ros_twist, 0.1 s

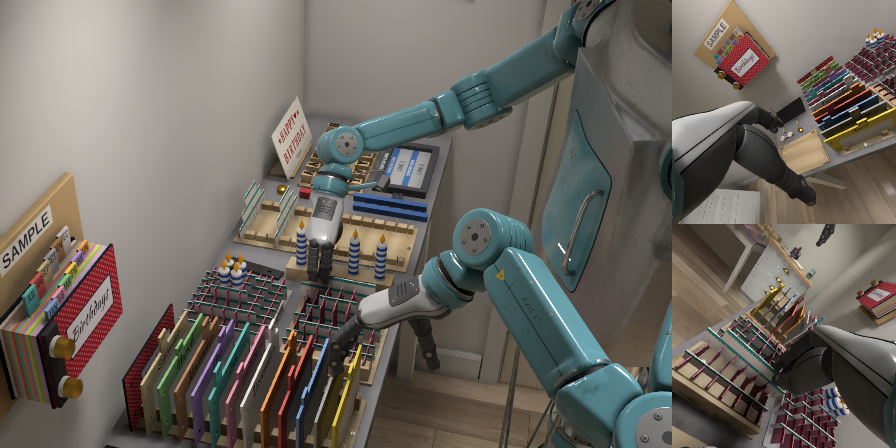R 471 -157 93, 7 11 -99, 26 96 12, 0, tips 15 40 124, 24 52 126, 6 52 125. L 390 230 267, 0 0 -100, -100 0 0, 96, tips 15 12 123, 21 -106 124, 4 -106 125. Base. Camera 480 1007 1016, -2 -82 -57, -100 0 3

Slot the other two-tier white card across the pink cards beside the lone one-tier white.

right_twist: {linear: {x: 0.004, y: 0.000, z: -0.013}, angular: {x: -0.01, y: -0.06, z: 0.04}}
right_gripper: {position: 0.000}
right_thumb: {thumb_x: 0.000, thumb_y: 0.000, thumb_z: 0.000}
right_index: {index_x: 0.000, index_y: 0.000, index_z: 0.000}
right_middle: {middle_x: 0.000, middle_y: 0.000, middle_z: 0.000}
left_twist: {linear: {x: 0.000, y: 0.000, z: 0.000}, angular: {x: 0.00, y: 0.00, z: 0.00}}
left_gripper: {position: 0.096}
left_thumb: {thumb_x: 0.000, thumb_y: 0.000, thumb_z: 0.000}
left_index: {index_x: 0.000, index_y: 0.000, index_z: 0.000}
left_middle: {middle_x: 0.000, middle_y: 0.000, middle_z: 0.000}
cmd_vel: {linear: {x: 0.000, y: 0.000}, angular: {z: 0.00}}
